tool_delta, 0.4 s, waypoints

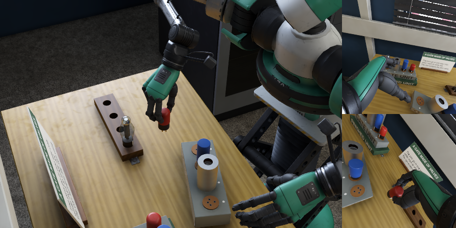R -21 927 976, 0 100 0, -64 0 -77, 27, tips 15 25 125, 24 67 125, 6 66 125, -10 43 56, -22 42 51. L 175 820 620, -58 68 45, 68 10 73, 96, tips 15 12 123, 21 -106 124, 4 -106 125, -13 -107 122, -28 -104 102. Base. Camera 1080, 0 69 72, 100 0 0

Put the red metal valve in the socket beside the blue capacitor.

R550489504499501551485t501518496i499491498m500492497r500500500l501500500 L500500500 B500501500
